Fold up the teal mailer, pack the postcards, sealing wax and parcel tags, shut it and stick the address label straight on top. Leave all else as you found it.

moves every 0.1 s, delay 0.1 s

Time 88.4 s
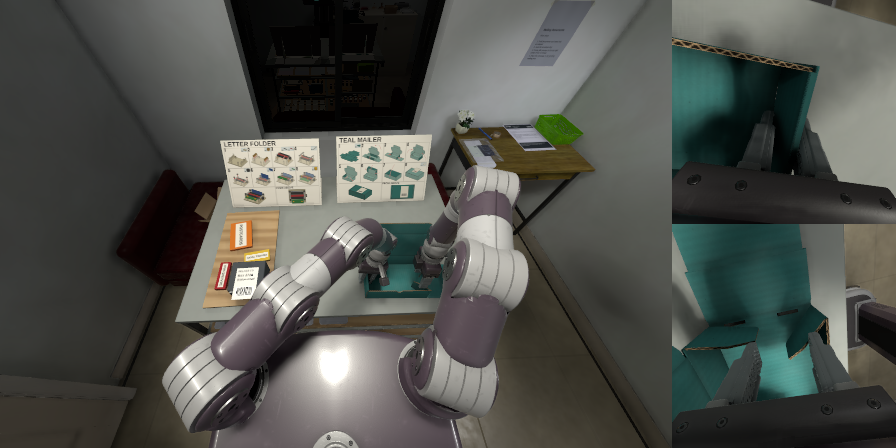C553 R577704345500599489502489401053e570581330 L527715346482598489402482499024e507607319

L500495499500500499500
L500491500501500496500
L501485500501499493500
L502483499500498491500
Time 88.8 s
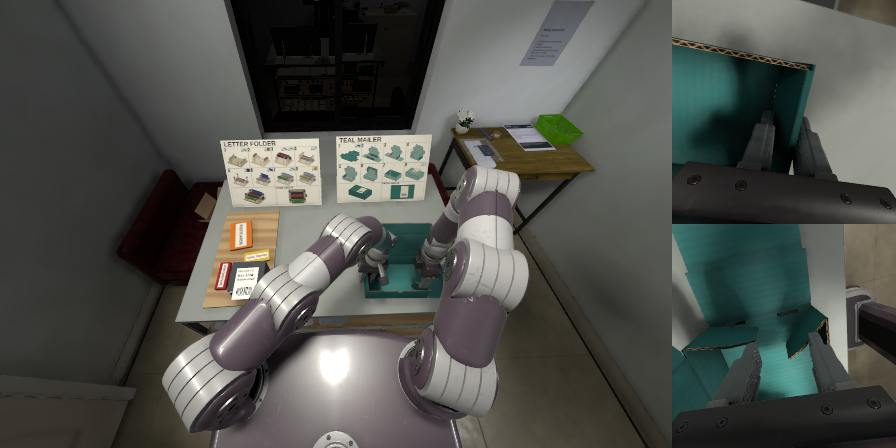C553 R577704345501599489502489401053e570581330 L528713346486598490401486499024e506604319

L502485500500499492500
L501490500500500495500
L500495500500500498500
hold
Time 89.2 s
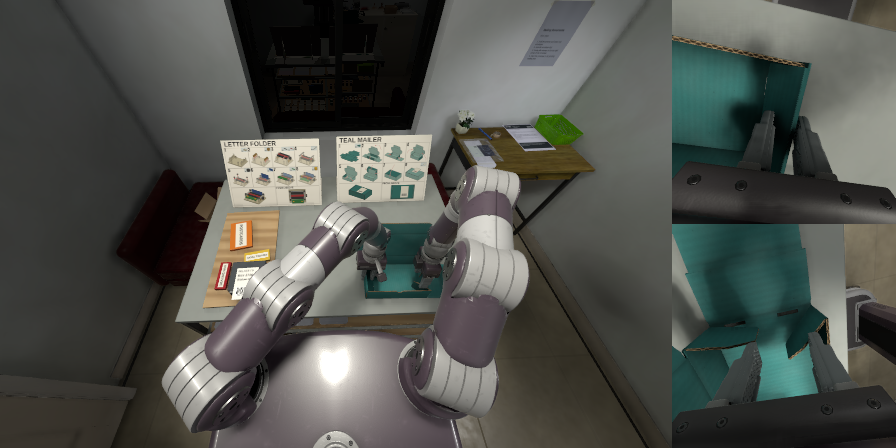C553 R578704345501599489502489401053e570581330 L529708346496599490400495497024e504596320

hold
L499499499500499500476
hold
hold
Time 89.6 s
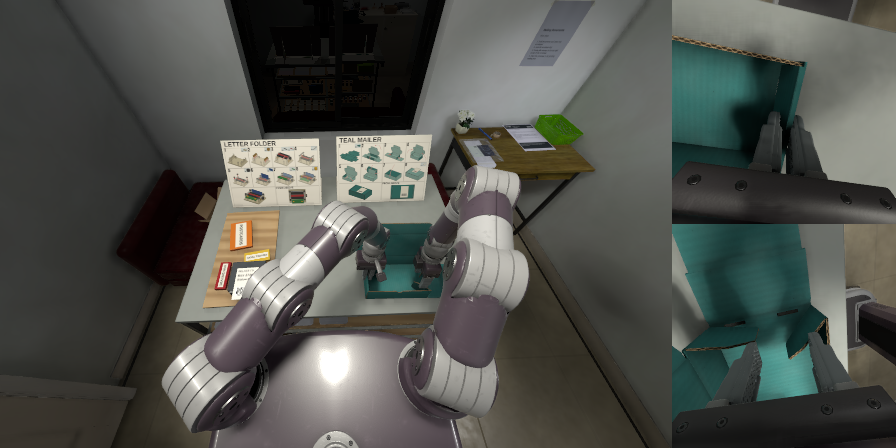C553 R578704345501599489502489401053e570581330 L529707346496599489400496497011e503596320

L500500500
hold
hold
hold
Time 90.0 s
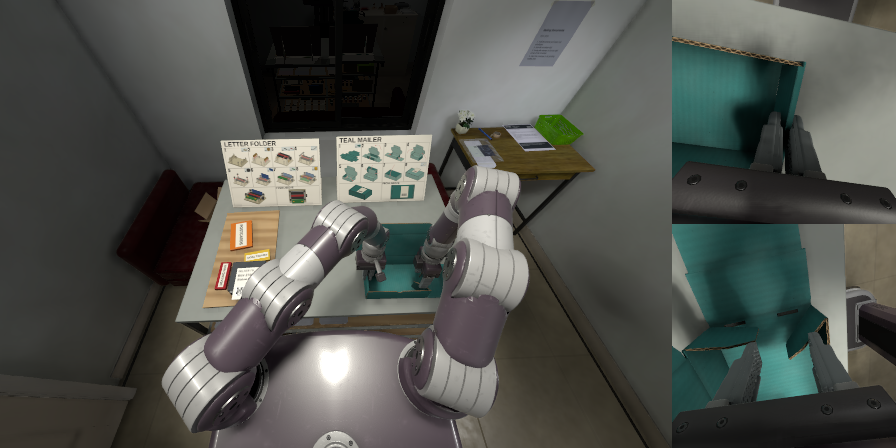C553 R578704345501599489502489401053e570581330 L529707346497599489400496498011e503595320

hold
hold
hold
L500501500
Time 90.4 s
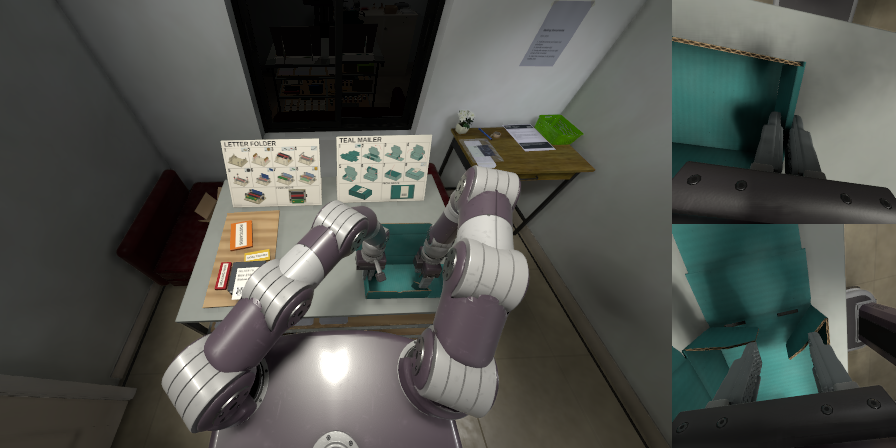C553 R578704345501599489502489401053e570581330 L529707346497599489400496498010e503595320

L500503500
L500505500
L501508500
L501511500
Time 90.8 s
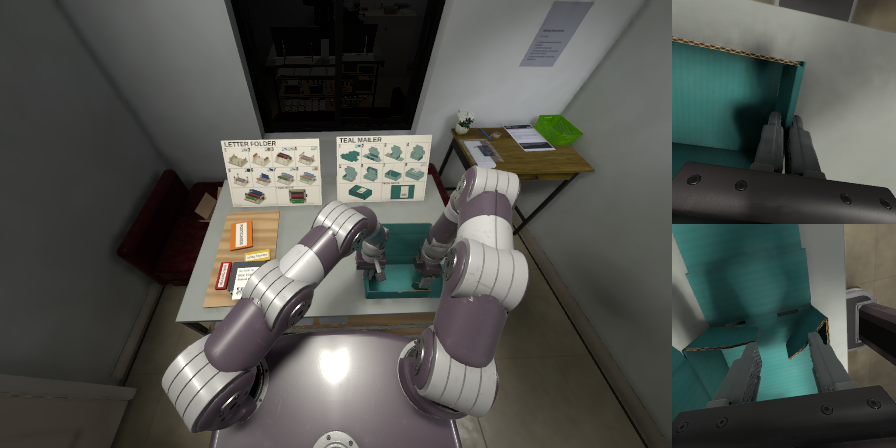C553 R578704345501599489502489401053e570581331 L529708347497599489400496498010e503596321

L501514500
L501515500
L501516500500499501504
L501517500500499499500
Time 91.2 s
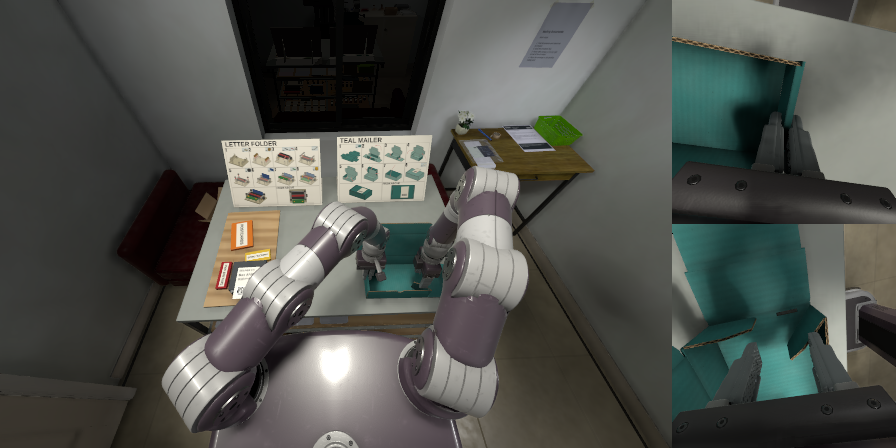C553 R578704346501599490502490401053e571582331 L529708347497599489400496498009e504597322

L501516500500499496500
L502514499500498495500
L502515499500498493500
L503515499500498492500
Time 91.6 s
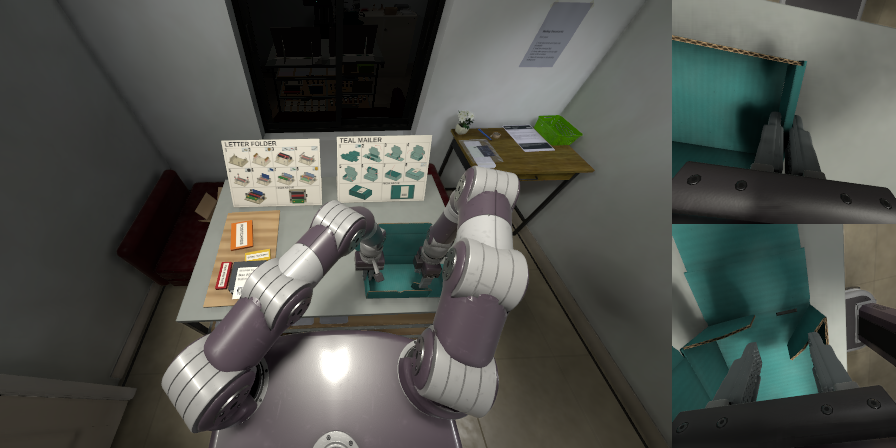C553 R578704345501599489502489401053e570582331 L529709347502599490400501497010e503596322

L503515499499498493500
L503515499499498495490
hold
hold
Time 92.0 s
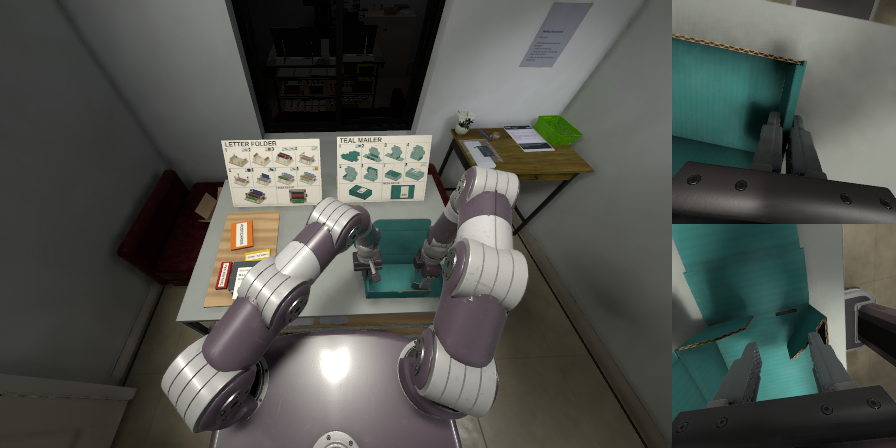C553 R578704345501599489502489401053e571582331 L530709348508599491400508497011e501595323

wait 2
R500504501 L503514499
R500500501 L503513499
R501493501 L503511499
R503487503502500501504 L503509499
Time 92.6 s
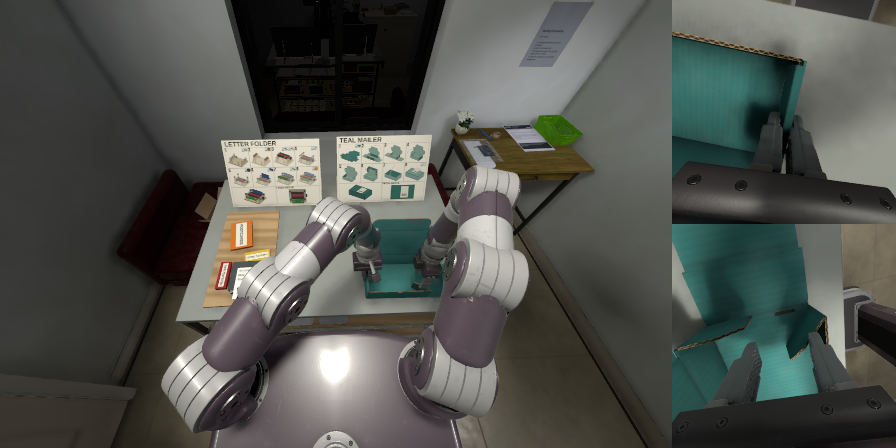C553 R578703345501599489502489401053e570581331 L529709347508599491400507496011e501594322

R509489508504499501500 L502507499
R514496512506499500526 L502506499
R514503511506500500500
R509507507504500500509
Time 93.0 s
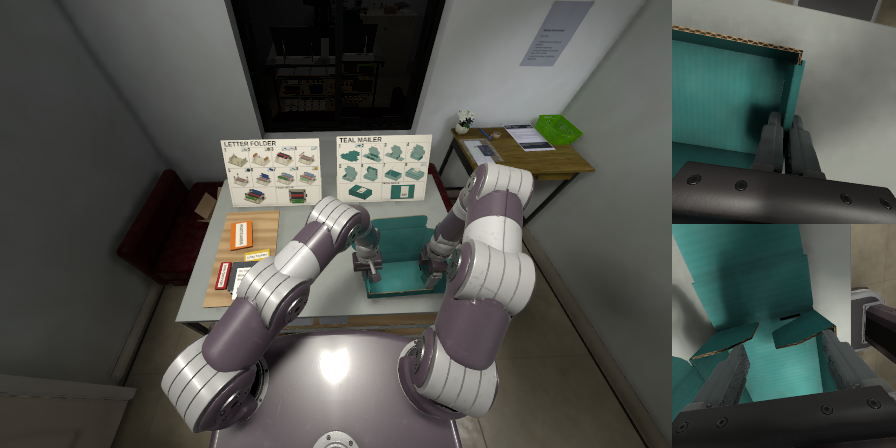C553 R582700348500600495503495400081e572578328 L529709347508599490400508495010e500594322

R505508504
R501509502
R499507500
R498506500
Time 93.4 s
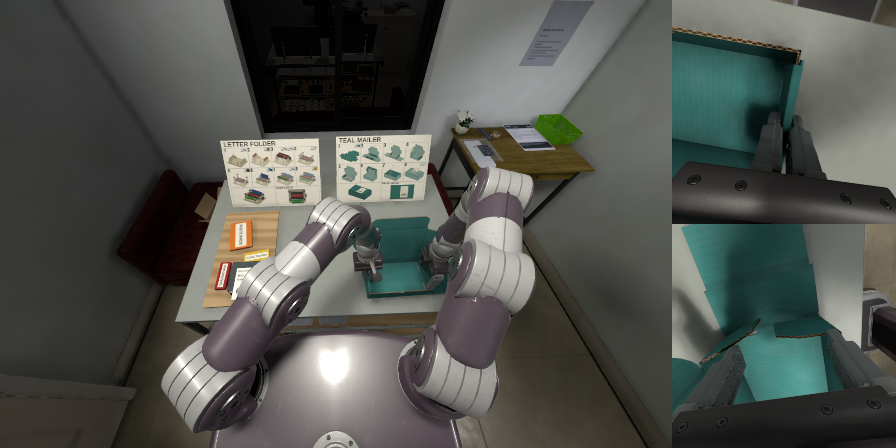C553 R583703349500600497503497400090e574580328 L529709347508599490400508495011e500595322

L499506498500501498500
hold
hold
R498503500
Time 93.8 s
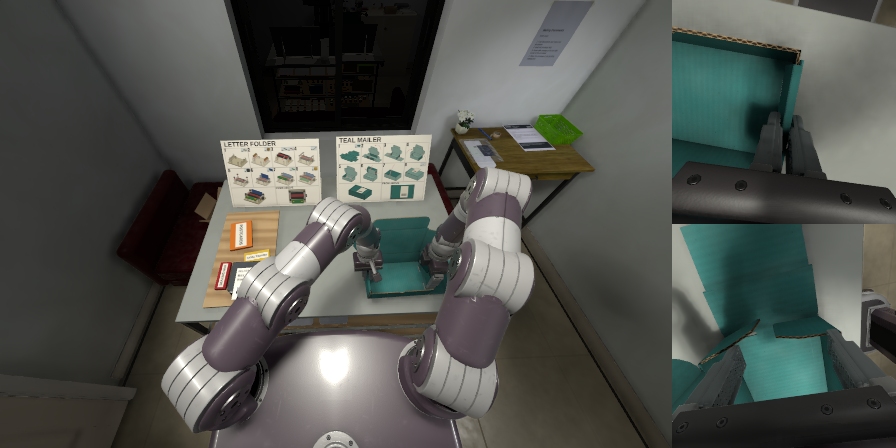C553 R584703349501600496503496400090e574581329 L530709347508599490400508495011e500595322

R498500500
R499494500
R500488501
R502489505502498500500
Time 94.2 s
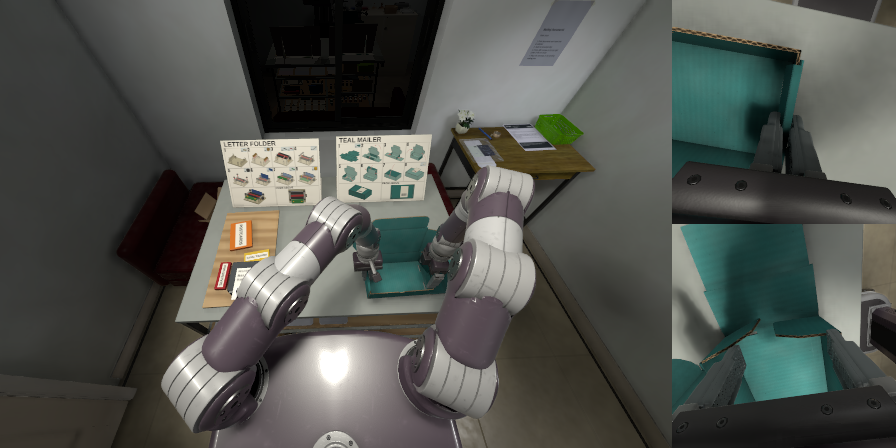C553 R583701349500600497503497400090e573580328 L529709347508599490400508495011e500594322

R504493510502496500500
R504498510502496500500
R502499507
R501499504501499500500
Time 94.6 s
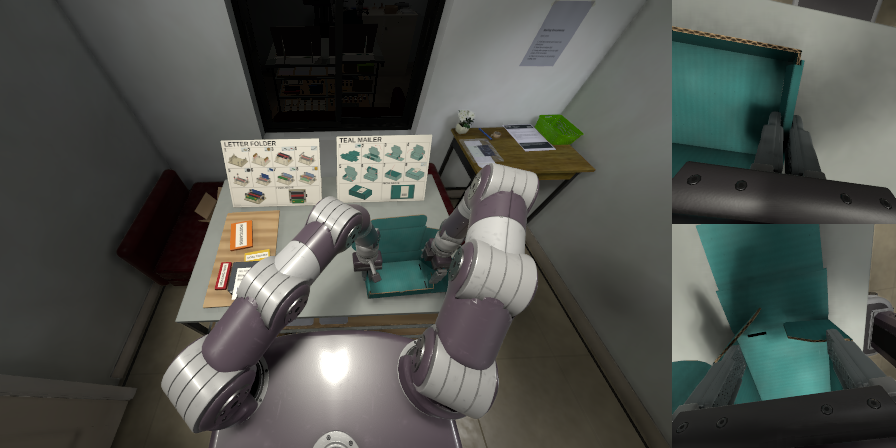C553 R585699352500600499508499400090e574578327 L529709347508599490400508495010e500594322

hold
hold
R500498499 L501506499500501499500
R500497499 L502505499499501501500
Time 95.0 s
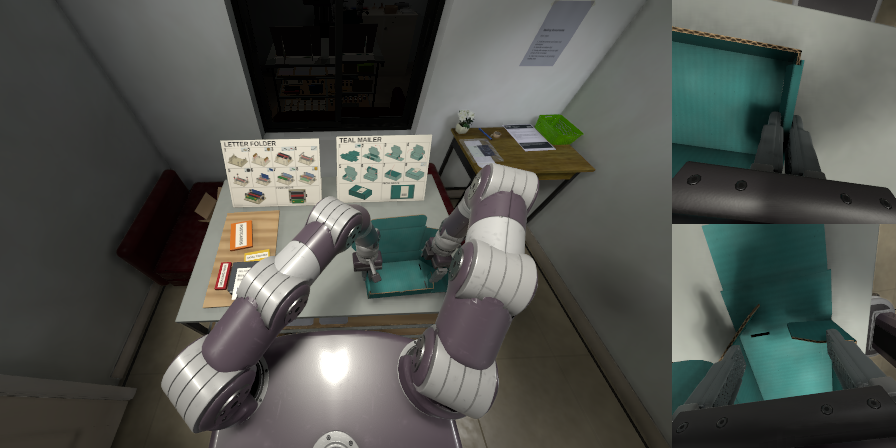C553 R585698353500600500508500400090e574578327 L529709347508599490400508495010e500594322

R499496499 L503505498499501503500
R499497500 L503504498499501504500
R499498500 L502503498499501505500
L502503498500501505500
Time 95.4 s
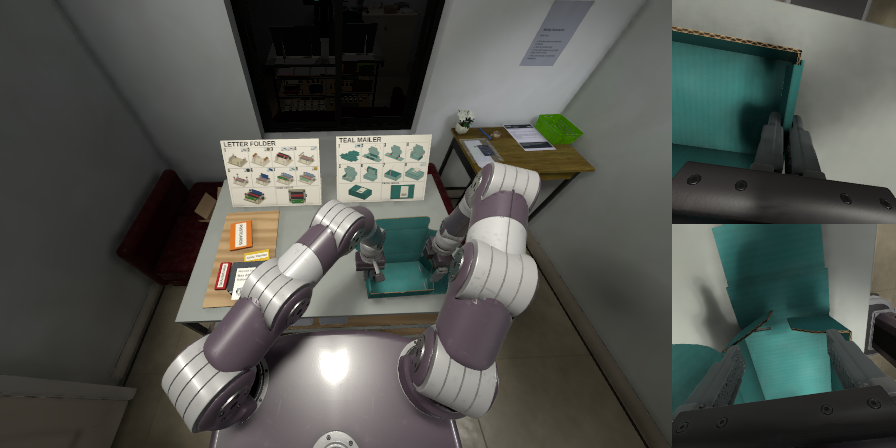C553 R585697353500600500508500400090e573577327 L530709346502599490400501496010e502596321

L501502498500501504500
L500502498500501503500
L499502498500501502504
hold
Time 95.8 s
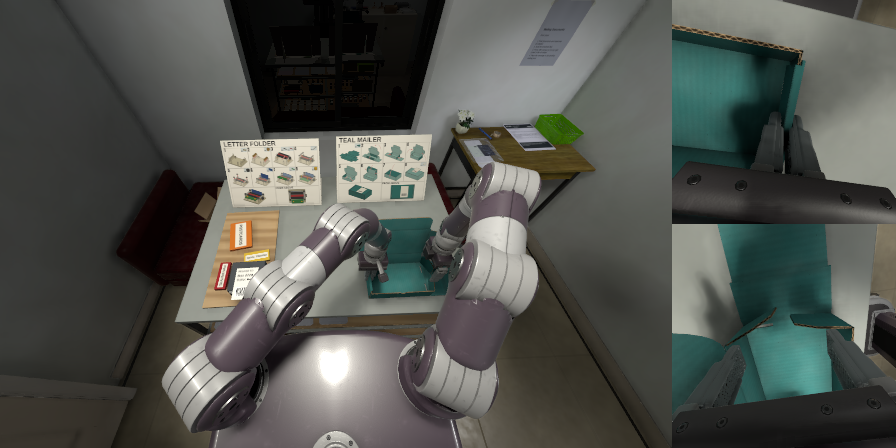C553 R585697353500600500508500400090e573577326 L531709346497599490400496496010e504597319

hold
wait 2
R505500499500500500487 L499503498
R511501500500500500460 L499505498
R520504501500500500463
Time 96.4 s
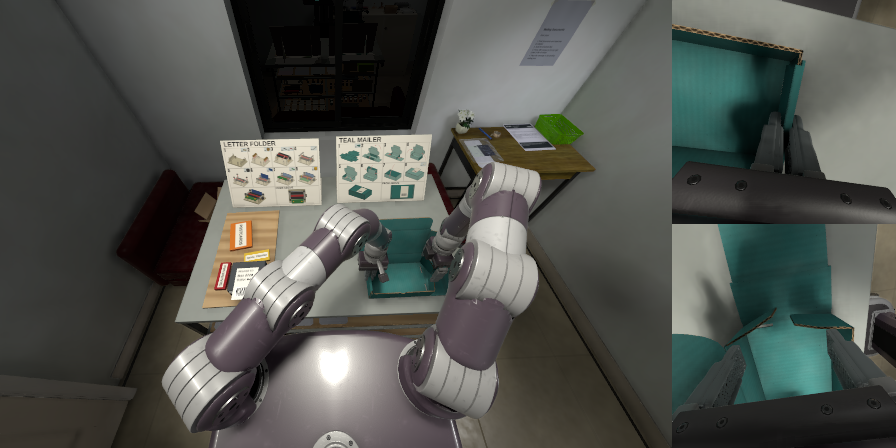C553 R586697353500600500508500400081e574577326 L531709346497599490400496497010e504598319

R526509502500500500488
R520519501
R510527500
R497524499
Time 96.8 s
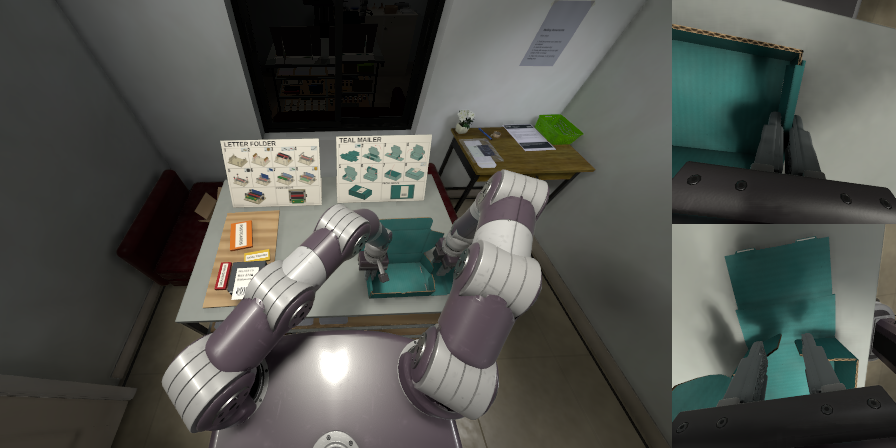C553 R595702354499600500508500400039e580583327 L531709347496599490400496496010e504598320

R488517499
R482508499
R481502498
R481499498
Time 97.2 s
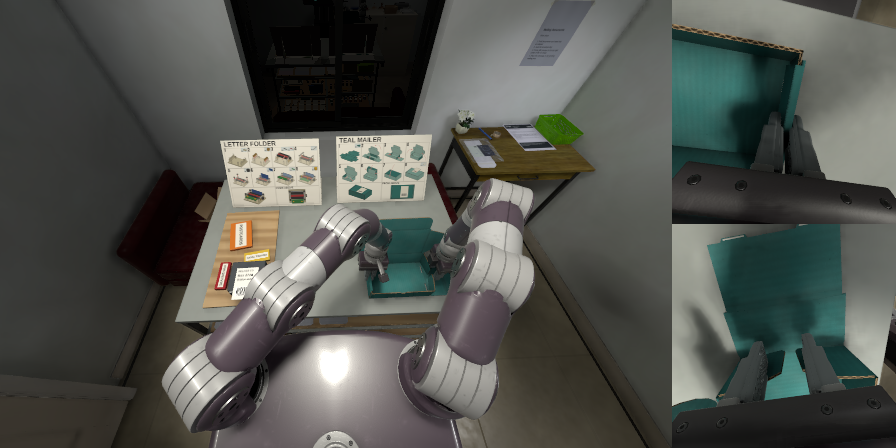C553 R591710354500600500508500400039e579589329 L531709347496599490400496496010e504598320

R482499498
R486499498
R491499499
R495499499
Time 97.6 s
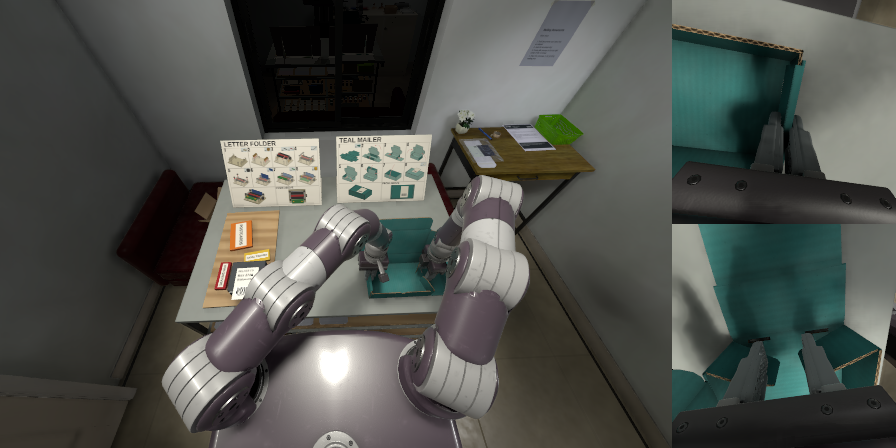C553 R585710353500600500508500400039e575588331 L531709347496599490400496496010e504598320

hold
R503497500
R507495500
R511489501
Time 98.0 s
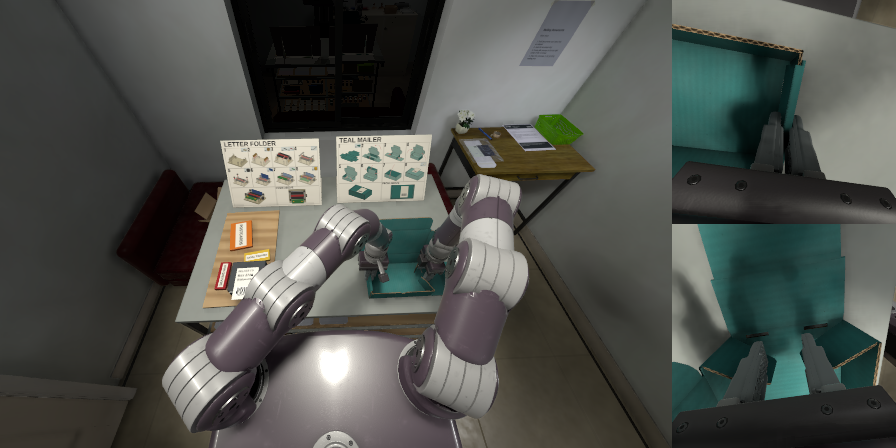C553 R584710353500600500508500400039e575587331 L531709347496599490400496496010e504598320

R511482501
R506476499
R500476498
R495483497
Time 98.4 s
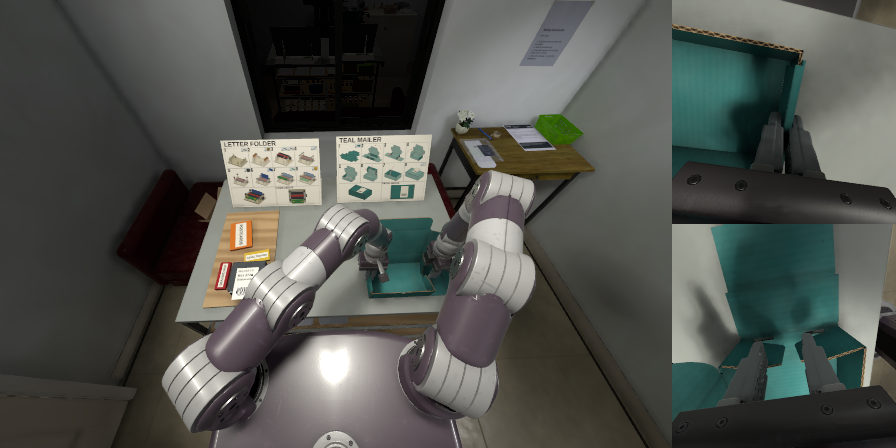C553 R588703353500600500508500400039e576582328 L531709347496599490400496497010e504598320

R493491496499500500540
R495497497500500500540
R498499498500500500524
hold
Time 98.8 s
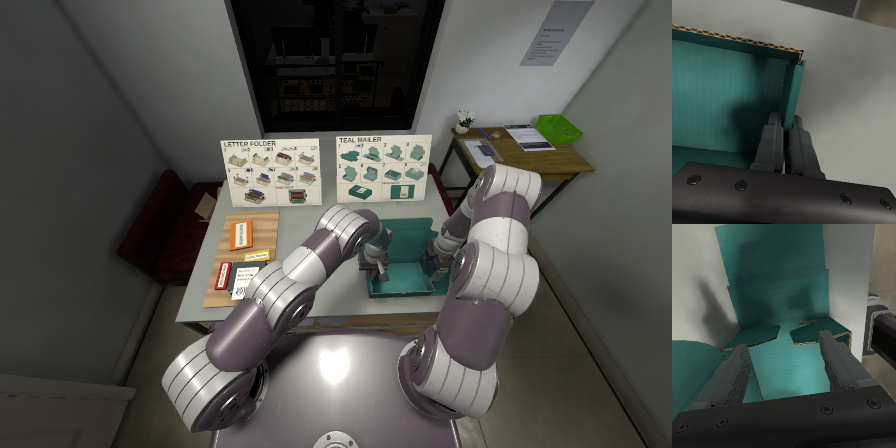C553 R586698352500600500508500400079e575578327 L531709347496599490400496497010e504598320

hold
hold
R499501499 L499504498499501500508
R498504499500500500505
R498507499 L500503498
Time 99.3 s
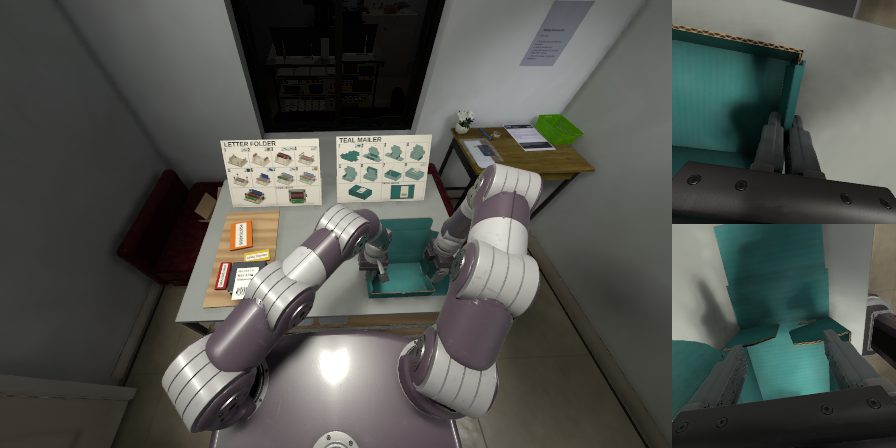C553 R586698352500600500508500400084e575578327 L531709347496599490400496497010e504598320

R499509499 L500502498
R499509499 L500501499
R499508500500500500495
R499508499
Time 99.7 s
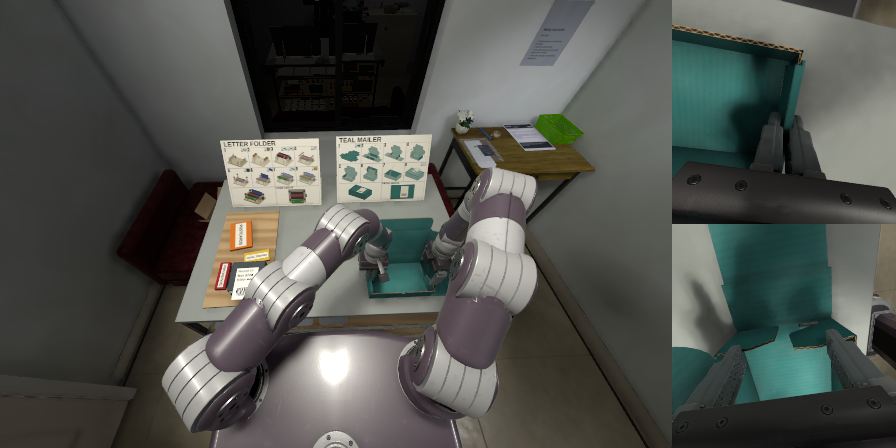C553 R586702352500600500508500400088e575581327 L531709347496599490400496497010e504598319

R499509499
L500501499
hold
hold
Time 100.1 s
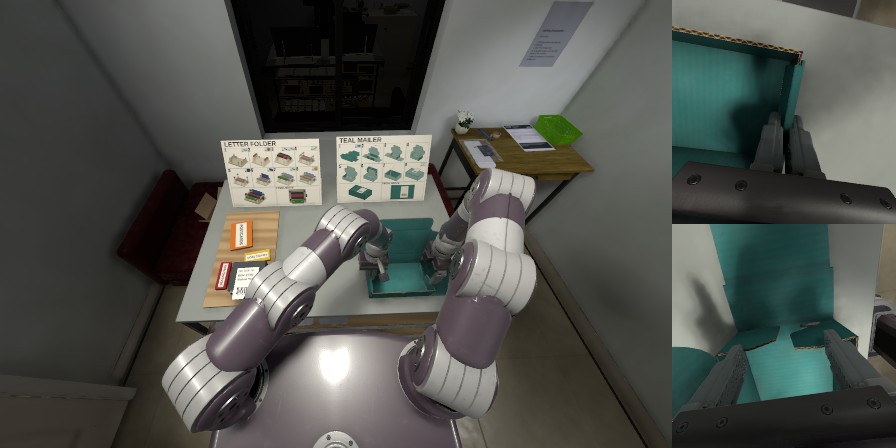C553 R586702353500600500508500400085e575581328 L532709347497599490400496497010e504598320

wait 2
R499509498499500500497
hold
R499509498499500501494
hold
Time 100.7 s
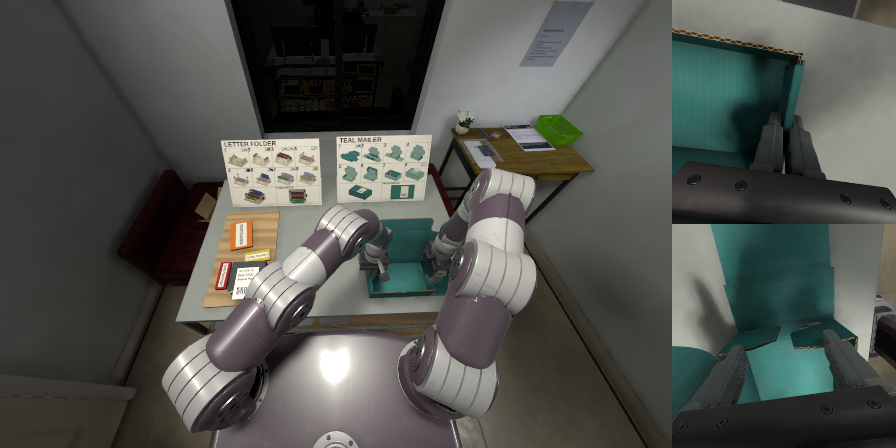C553 R586702353501600501509501400083e575581328 L532709347497599490400496497010e505598320

R499508497498500500494
R500508497
hold
hold
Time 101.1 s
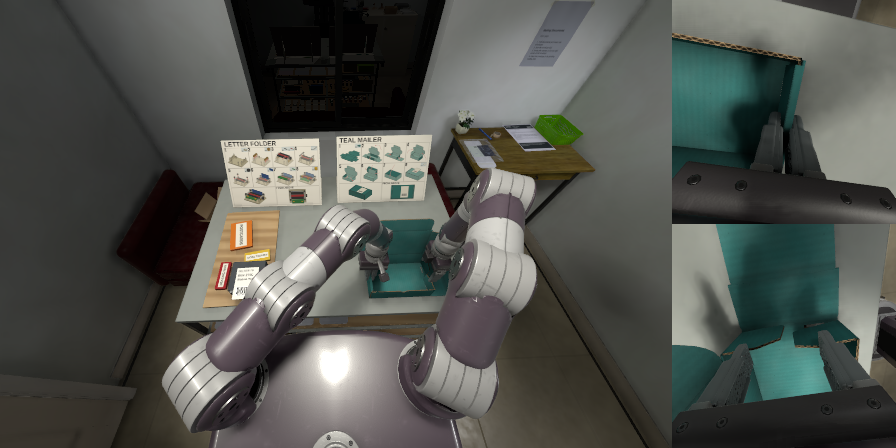C553 R586702353501600502509502400073e575581328 L532709347496599490400496497010e504598320

R499508496
hold
R499508496497500501497
hold
hold
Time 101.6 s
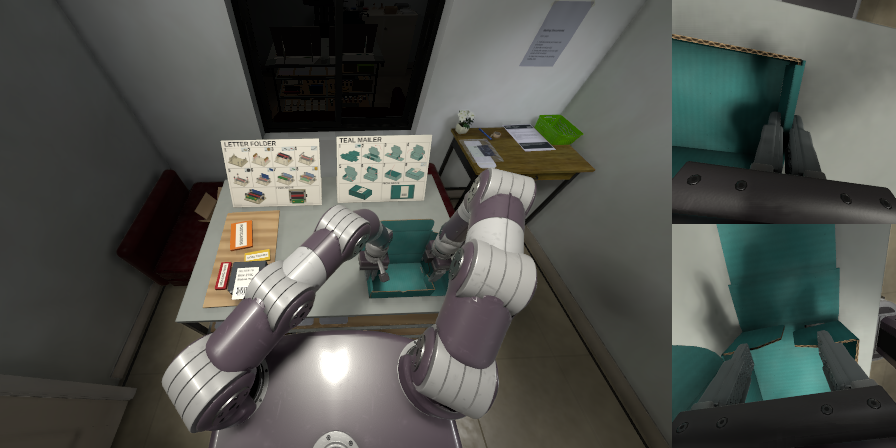C553 R586702353500600502509502400071e575581328 L532709347496599490400496497010e504598320

hold
hold
L501499499500500501514
L501497499
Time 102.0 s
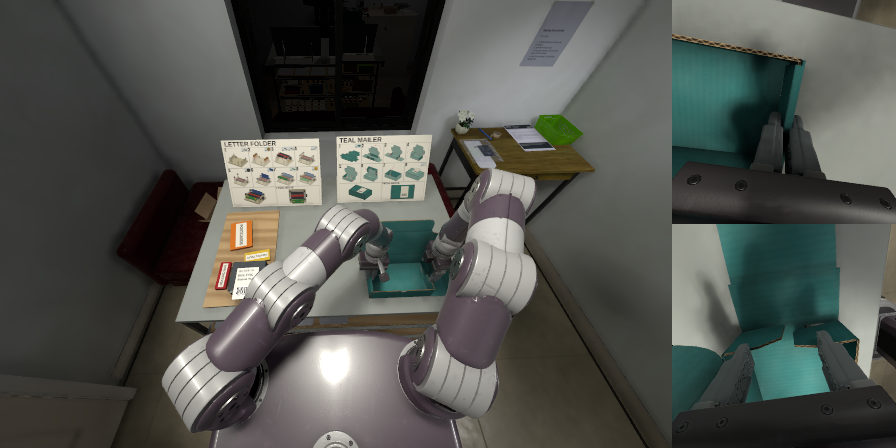C553 R586702353500600502509502400070e576581328 L532709347496599490400496497010e504598320

L501497499
hold
hold
hold
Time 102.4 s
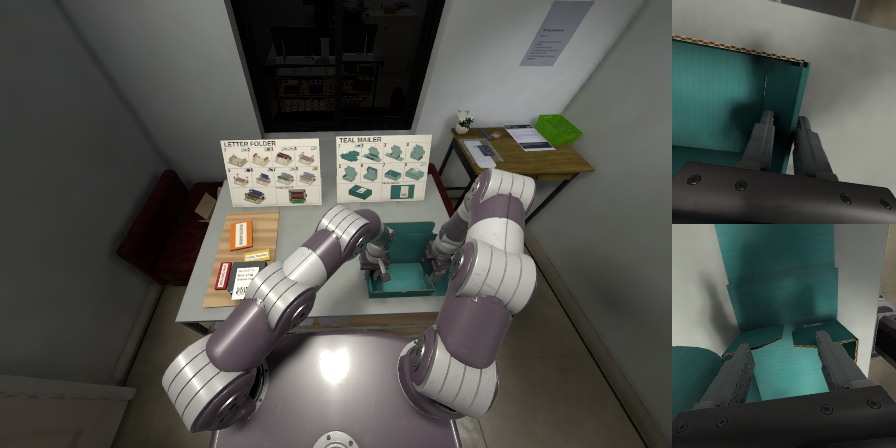C553 R586702353500600501509501400069e575581328 L532708347496599490400495497025e505598320

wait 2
L499498498500498500500
L498497497500497500475
L498497497
L498499498499499500500
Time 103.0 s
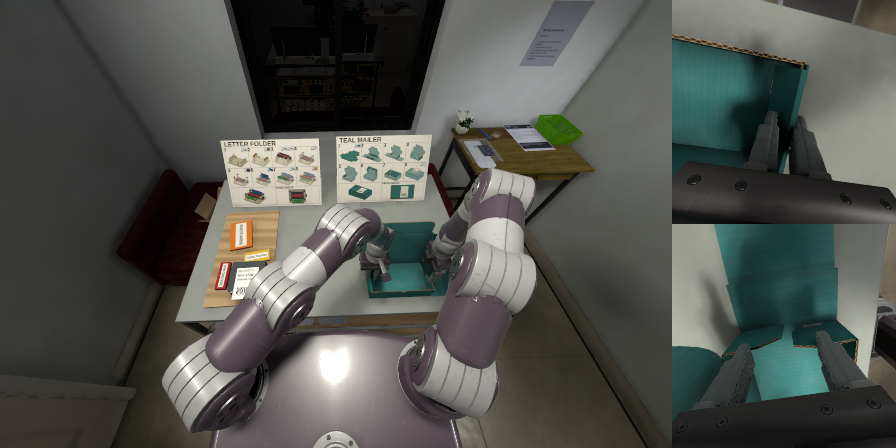C553 R586702353500600501509501400069e575581328 L532708346496599490400496495011e505597319

R499508497
hold
L499500499
hold
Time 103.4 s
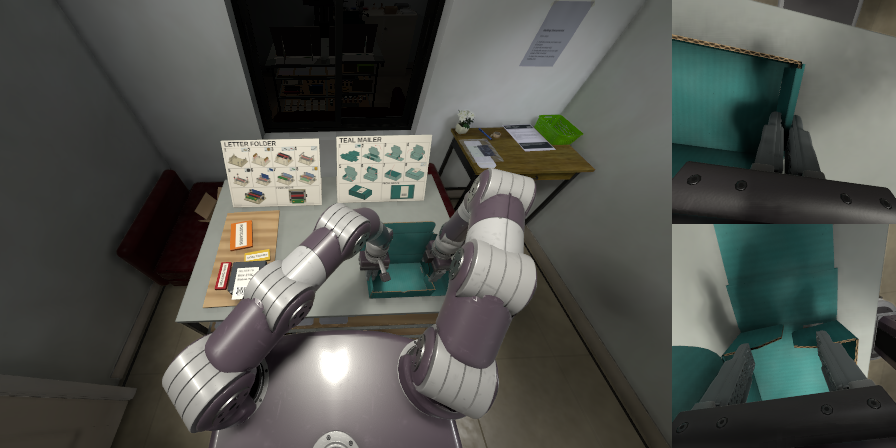C553 R587702353500600501509501400069e576581328 L532707346497599489400497495009e504596320

hold
hold
hold
hold
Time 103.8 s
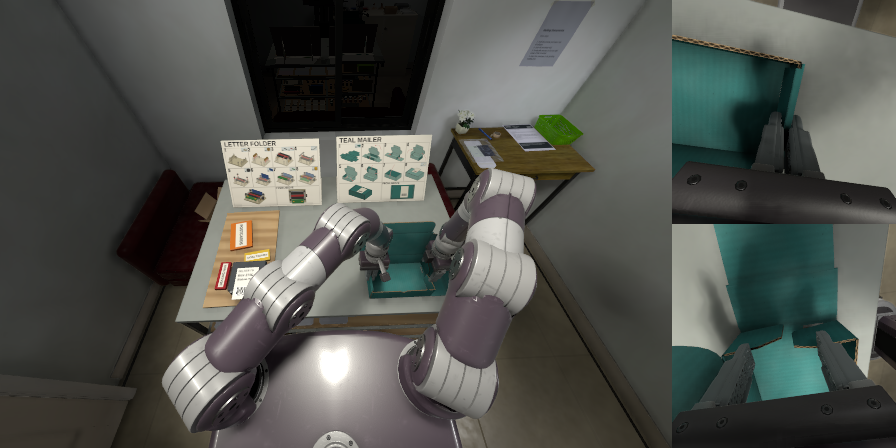C553 R586702353500600501509501400069e576581328 L532707346497599489400497495009e504596320

hold
hold
hold
hold
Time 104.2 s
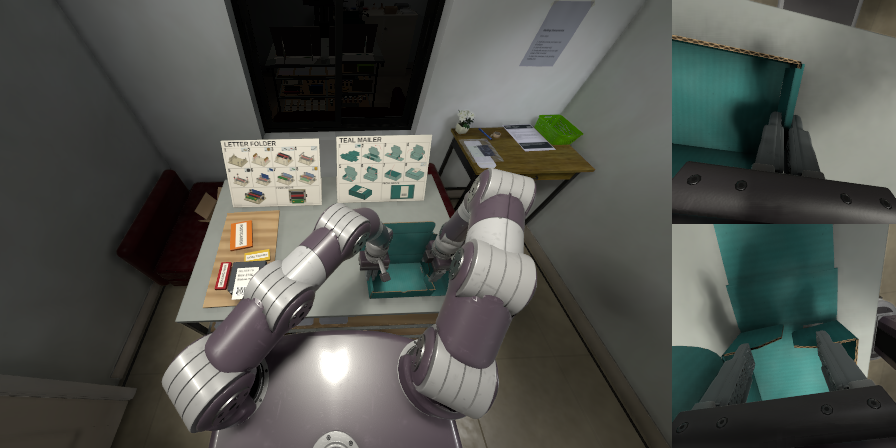C553 R586702353500600501509501400069e576581328 L532707346497599489400497495009e504597320

hold
hold
hold
L499501500
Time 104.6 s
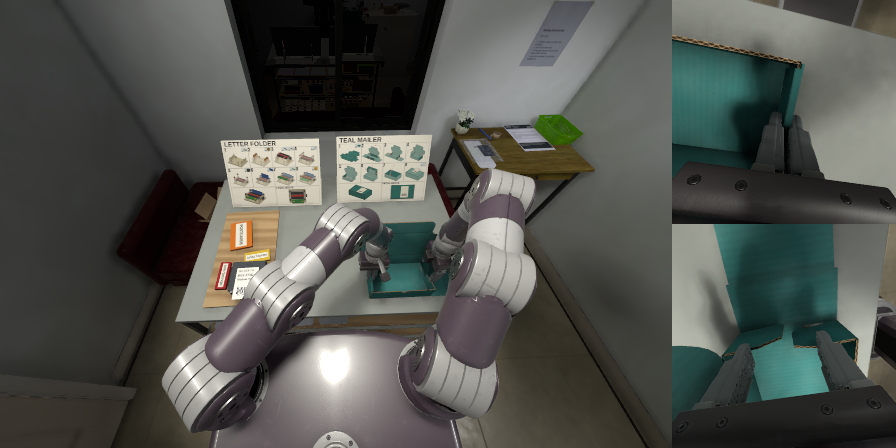C553 R587702353500600501509501400069e576581328 L532707346497599489400497495009e504597320

L500502500
L500505500
L500507500
L501510500
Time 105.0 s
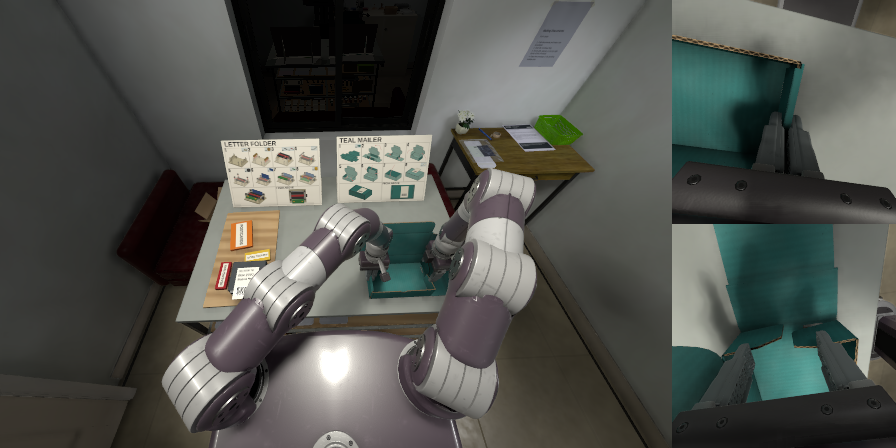C553 R587703353500600501509501400069e576582329 L532708346497599489400497495008e505597320

L501513500
L501514500
L501515500501499501505
L501516500501499499500
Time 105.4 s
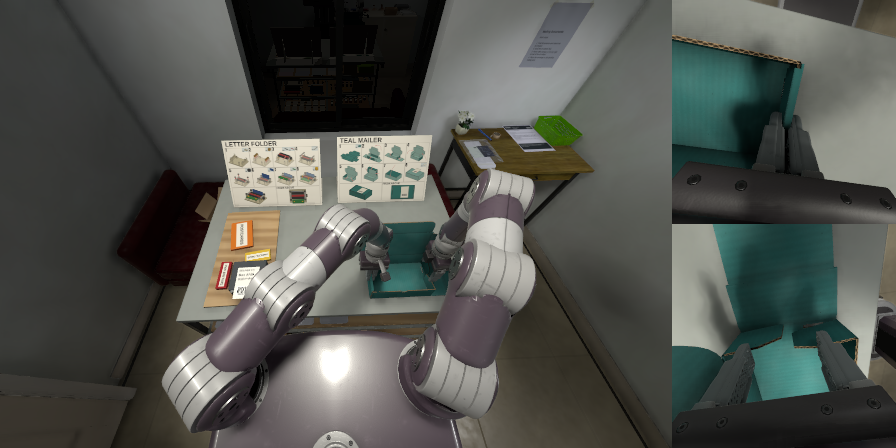C553 R587703354501600501509501400069e576582330 L532708347497599489400497495008e505598321

L501516500501499497500
L502515499500498495500
L502515499499498493500
L503514499499498492500
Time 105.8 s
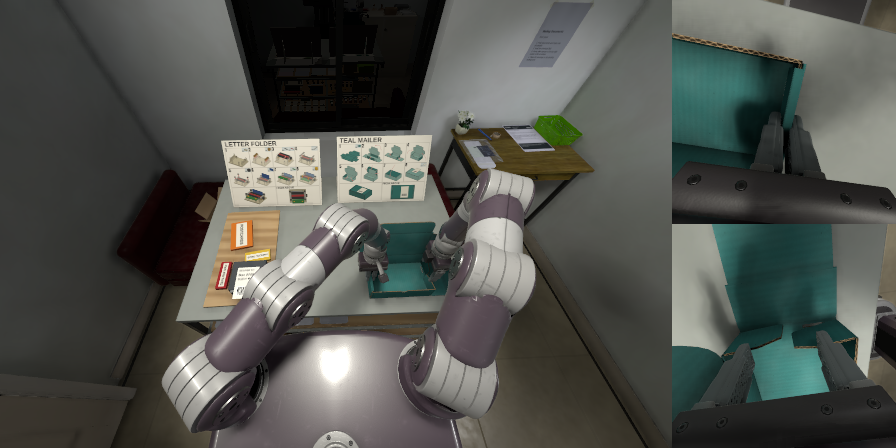C553 R587702354500600501509501400069e576582329 L532709347502600491400501495010e504597321

L503514500499498493500
L503514500499498495500
L503514500499498497490
hold
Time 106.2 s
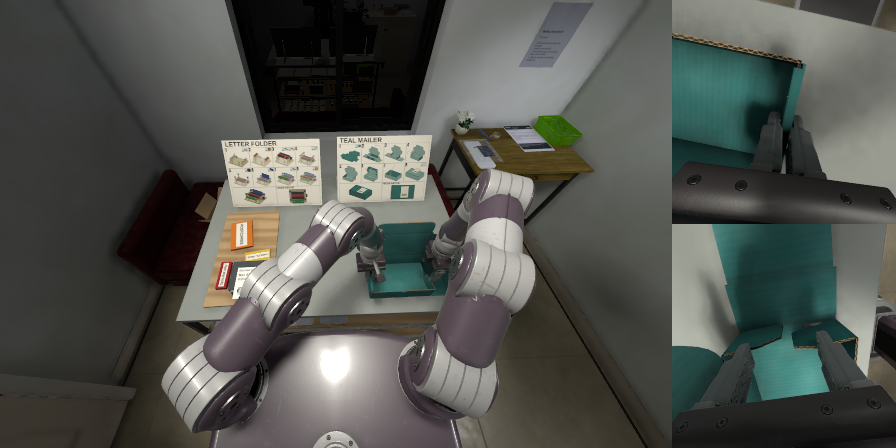C553 R587702354500600501509501400069e576582330 L533709347508599491400508494011e503596322

hold
hold
hold
L503512500499498499500
L502509500499499500504
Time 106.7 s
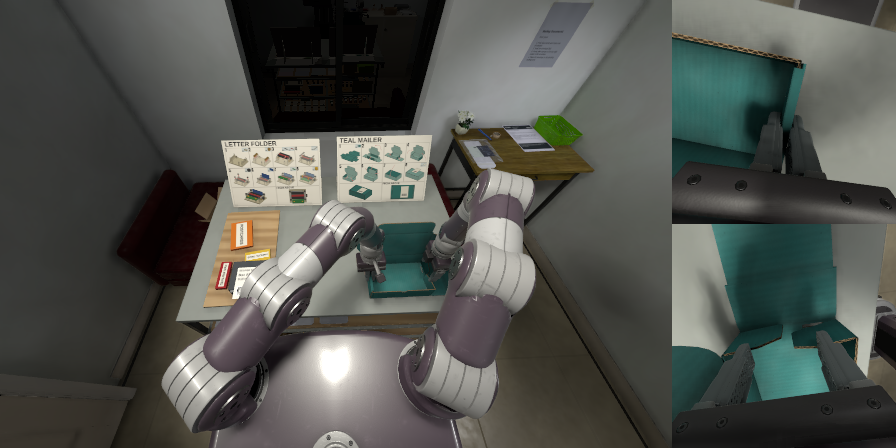C553 R587702354500600501509501400069e576582329 L533709347507599491400507494011e503596322

L502504499499499502500
L502500499499499504513
L501497499499499504500
L500495501500500502500
